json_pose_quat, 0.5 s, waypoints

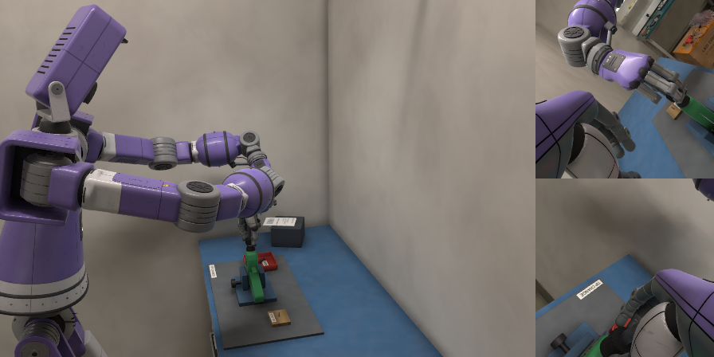R 490 35 174, 0 0 -100, -19 98 0, 31, tips 15 24 124, 24 70 125, 6 70 126, -10 41 66. L 588 153 235, 28 -32 -91, 18 94 -28, 23, tips 15 -28 124, 23 -66 126, 7 -66 125, -10 -40 66. Base. Camera 208 -1286 771, 24 93 -29, 96 -26 -4
{"right": {"position": [0.490, 0.035, 0.174], "rotation": [0.001, -0.097, 0.995, -0.002], "gripper": 0.031, "thumb": [0.015, 0.024, 0.124], "index": [0.024, 0.070, 0.125], "middle": [0.006, 0.070, 0.126], "ring": [-0.010, 0.041, 0.066]}, "left": {"position": [0.588, 0.153, 0.235], "rotation": [0.154, 0.067, 0.974, -0.154], "gripper": 0.023, "thumb": [0.015, -0.028, 0.124], "index": [0.023, -0.066, 0.126], "middle": [0.007, -0.066, 0.125], "ring": [-0.010, -0.040, 0.066]}, "base": [0.000, 0.000, 0.000]}

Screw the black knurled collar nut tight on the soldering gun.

{"right": {"position": [0.490, 0.035, 0.175], "rotation": [0.002, -0.302, 0.953, 0.000], "gripper": 0.008, "thumb": [0.015, 0.030, 0.124], "index": [0.024, 0.064, 0.126], "middle": [0.006, 0.063, 0.125], "ring": [-0.010, 0.041, 0.065]}, "left": {"rotation": [0.153, 0.067, 0.974, -0.155], "thumb": [0.015, -0.027, 0.124], "index": [0.023, -0.065, 0.126], "ring": [-0.010, -0.040, 0.065]}}
